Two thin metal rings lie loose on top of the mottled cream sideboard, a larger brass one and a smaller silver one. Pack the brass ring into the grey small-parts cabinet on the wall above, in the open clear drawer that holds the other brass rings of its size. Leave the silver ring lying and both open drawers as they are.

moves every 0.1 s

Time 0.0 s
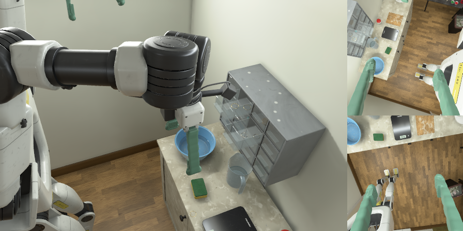C546 R506627343500600500535500406124e432562337 L450581424527590466412509453124e373559474

R500500500500500500488
R507502498501499499500
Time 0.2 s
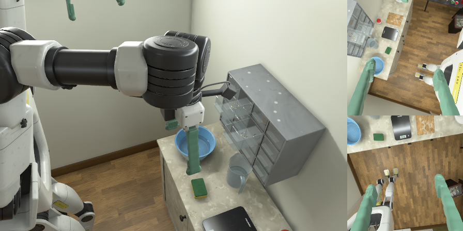C546 R507627343500600500535500406121e432562337 L450581424527590466412509453124e373559474

R518505496503499498475e508503494
R532510493506497496500e515506491
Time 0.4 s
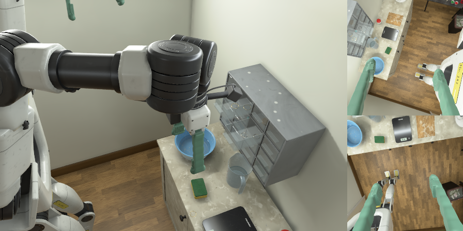C546 R511628342502600503536502407099e434563336 L450581424527590466412509453124e373559474

R545515490508496494483e523510490
R552518488507495492500
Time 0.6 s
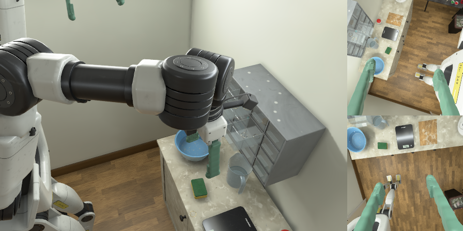C546 R521632339506599509540506408087e439565333 L450581424528590466412509453124e372559474

R554521488507494490483
R554522489506493489500
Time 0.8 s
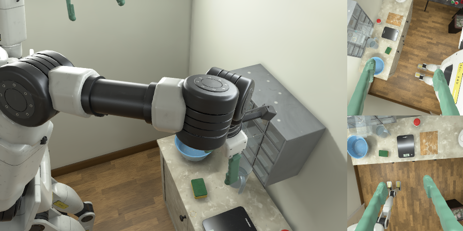C546 R533637337512598514544507411075e446569331 L450581423527590466412509453124e373559474

R553522489505492489483
R552524490504492488500
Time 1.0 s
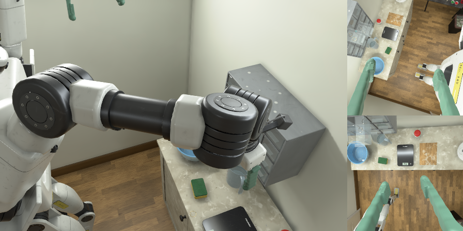C546 R544641334518597518550507414062e453574329 L450581424528590466412509453124e373559474

R552526489503492487483
R551528489501491487500
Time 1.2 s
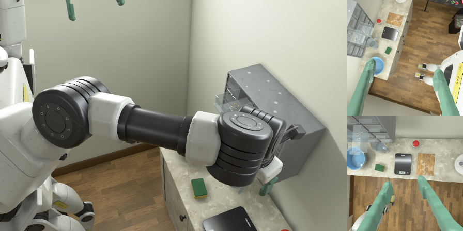C546 R555647332525594521556504417050e459580327 L450581423528590466412509453124e372559474

R550530490500490486483e529531502
R550531490499489486500e529536502
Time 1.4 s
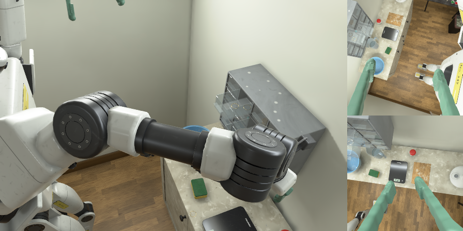C546 R565653330532592523562498422038e466586327 L450581423528590466412509453124e372559473

R549532491497488485482e530538503
R546535490496488485500e531546505
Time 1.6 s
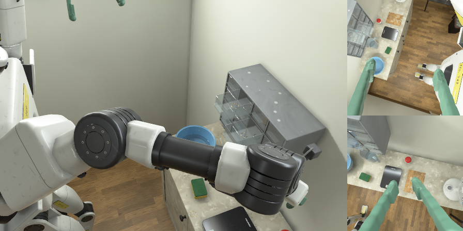C546 R572659328537590524567492426030e473595326 L450581424527590466412509453124e373559474

R545532492495487485482e527550504
R538534494493487486500e526552504
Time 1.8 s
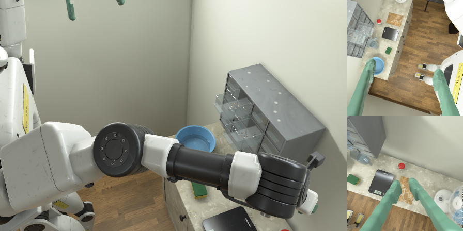C546 R584668326546586524573480435012e478605326 L450581424528590466412509453124e372559473

R532534495493487488500e521550504
R527528497493486489488e514541503
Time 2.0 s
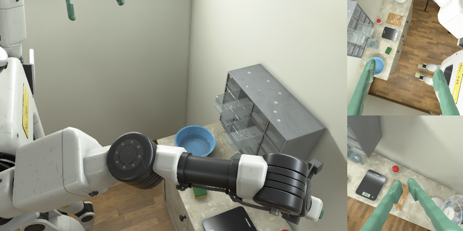C546 R589672325549583524576472441012e483616326 L450580423528590466412509453124e372559473

R520529497492486491500e511539505
R516524498492487491500e508534511
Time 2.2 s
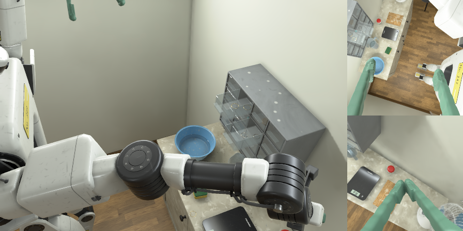C546 R594680324553581525580462454000e486624326 L450581424527590466412509453124e373559474

R510521500492487493500e506532513
R505520500492488494500e506534515
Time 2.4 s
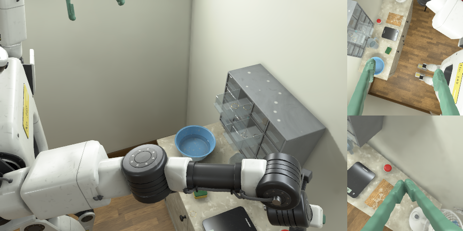C546 R596684324554581525582457462000e487631328 L450581423528590466412509453124e372559474

R502517500493488495500e504536516
R499514501493489496500e502537514
